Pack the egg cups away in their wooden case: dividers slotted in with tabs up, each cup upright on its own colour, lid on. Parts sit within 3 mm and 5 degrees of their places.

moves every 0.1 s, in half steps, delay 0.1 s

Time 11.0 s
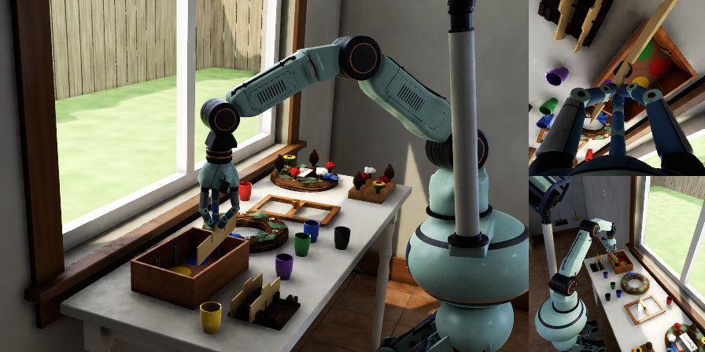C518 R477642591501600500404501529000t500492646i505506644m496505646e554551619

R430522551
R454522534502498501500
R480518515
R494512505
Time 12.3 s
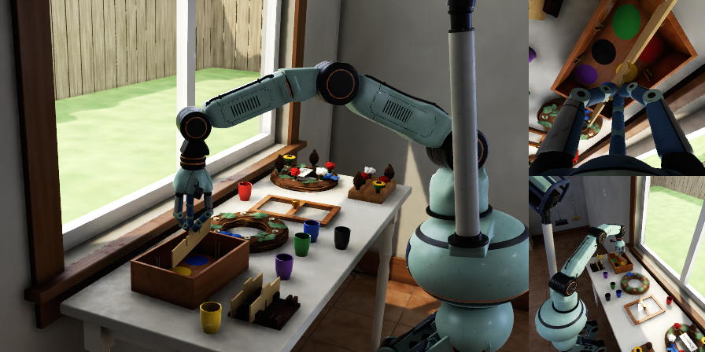C518 R466650599501600500404501529000t500492646i505506644m496505646e547563621

R500516500500522500500
R500512500500526500500
R501508498500520500500
R500508500500512500500
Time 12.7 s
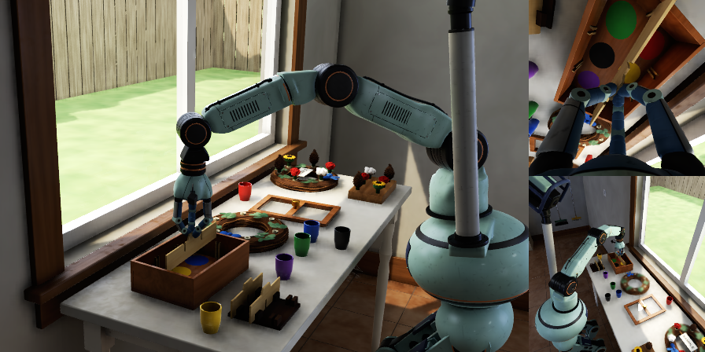C518 R466653599501600500410501544000t500492646i505506644m496505646e546564621

R500510500500506500500
R500516500
R500524500
R500530500
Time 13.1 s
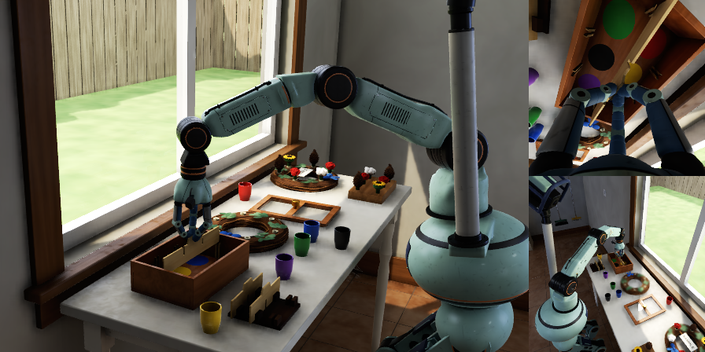C518 R466657599501600500411501546000t500492646i505506644m496505646e545565621

R500536500
R498538499
R498534499
R500530500
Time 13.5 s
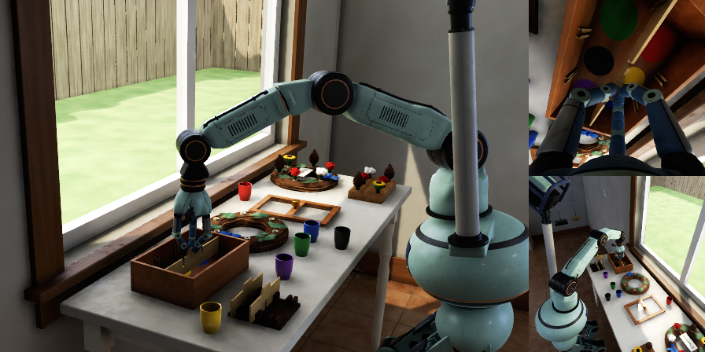C518 R466665599501600500411501546000t500492646i505506644m495505646e544569620

R500522500
R500514500
hold
R500502500
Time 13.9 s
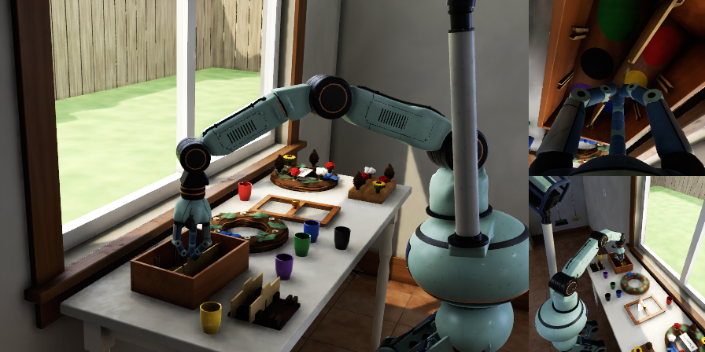C518 R466668599501600500411501546000t500492646i505506644m496505646e543571620

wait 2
Rt500517490i481487485m520487484
R500498500t500501500i499500500m501500500
R500494500t500498500i502501500m498501500
R500490500t500496500i503502500m497502500
